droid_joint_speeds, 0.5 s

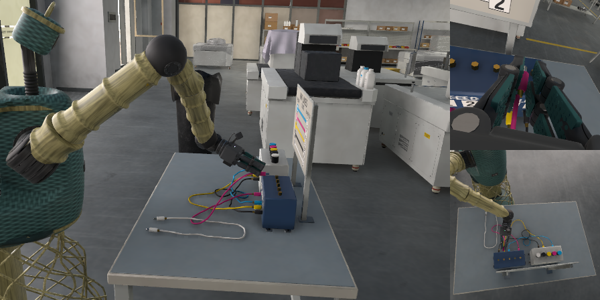R joints 133 18 33 115 53 75 133, 830 -189 210, 77 -49 -41, -54 -84 1, 14. Torso joints 587. Base. Camera 265 -1497 726, 30 91 -30, 95 -30 3

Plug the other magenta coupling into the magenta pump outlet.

[-0.14, -0.32, 0.24, -0.27, 0.18, -0.06, -0.13, 1.00, -0.002, 0.000, 0.000, 0.000]
